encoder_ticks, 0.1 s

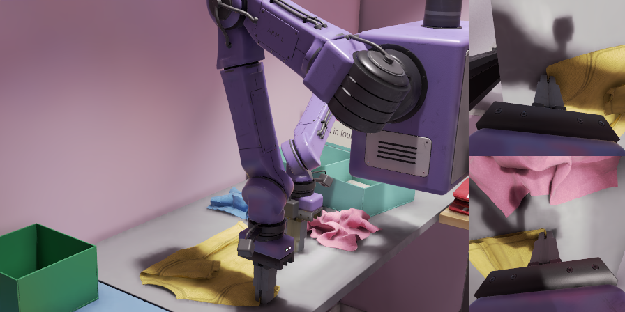R joints 85 21 57 113 -90 -71 30, 331 -43 14, 0 0 -100, -100 4 0, 3. L joints 120 -8 9 135 6 19 -97, 267 191 14, 0 -1 -100, 100 -5 0, 4. Torso joints 820. Base. Camera -324 1159 625, 54 -79 -29, -82 -57 2
3019,2290,2693,3335,1023,1241,2391,3,3409,1954,2148,3585,2122,2260,950,4,820,0,0,2048

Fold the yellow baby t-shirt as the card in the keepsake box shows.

3016,2289,2692,3328,1022,1244,2386,5,3405,1954,2146,3579,2121,2256,950,5,820,0,0,2048
